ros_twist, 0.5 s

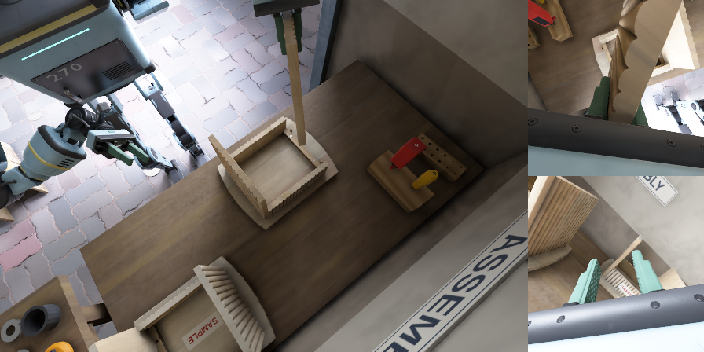R 446 14 248, 91 41 0, 24 -53 82, 44. L 534 436 467, 32 -3 -95, -45 -88 -12, 18. Base. Camera 881 197 880, -32 12 -94, 51 86 -6

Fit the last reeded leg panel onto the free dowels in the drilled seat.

right_twist: {linear: {x: 0.000, y: 0.000, z: 0.000}, angular: {x: 0.00, y: 0.00, z: 0.00}}
right_gripper: {position: 0.044}
left_twist: {linear: {x: -0.014, y: 0.104, z: -0.067}, angular: {x: -0.07, y: 0.31, z: 0.59}}
left_gripper: {position: 0.000}
cmd_vel: {linear: {x: 0.000, y: 0.000}, angular: {z: 0.000}}
